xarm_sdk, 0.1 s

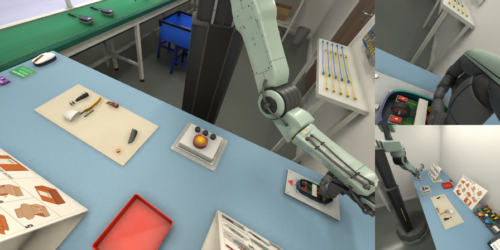R 505 411 26, -5 0 -100, -78 63 4, 0, tips 22 46 129, 25 64 131, 8 53 78, -14 51 69. Base. Camera 766 -152 621, -64 6 -76, -4 99 11
arm.set_servo_cartesian([505.1, 410.6, 26.4, 177.9, -2.0, -129.1])
arm.set_gripper_position(0)
arm.move_thumb(22.2, 45.5, 128.8)
arm.move_index(25.4, 64.2, 131.2)
arm.move_middle(7.8, 53.3, 78.1)
arm.move_ring(-14.1, 50.5, 68.9)
base.move(0.0, 0.0, 0.0)

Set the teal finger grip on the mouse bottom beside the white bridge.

arm.set_servo_cartesian([505.1, 410.7, 26.4, 177.9, -2.0, -129.1])
arm.move_thumb(22.2, 42.0, 128.8)
arm.move_index(24.9, 68.3, 131.2)
base.move(0.3, 0.0, 0.0)
